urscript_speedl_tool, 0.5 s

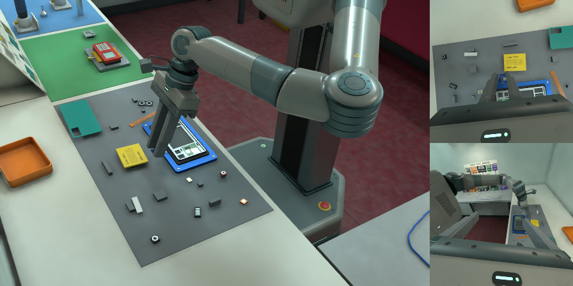R -165 412 1205, 64 37 -68, -77 27 -58, 128. L -108 698 830, -31 93 -18, -51 0 86, 25. Base. Camera 754, 2 63 77, 100 -4 0

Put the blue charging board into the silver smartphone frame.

speedl(in_tool([-0.001, 0.000, -0.001, 0.00, 0.00, 0.00]), a=5) # right
rq_move(0) # right
speedl(in_tool([-0.118, 0.168, -0.018, 0.00, 0.01, 0.02]), a=5) # left
rq_move(209) # left
set_base([0.000, 0.000, 0.000])
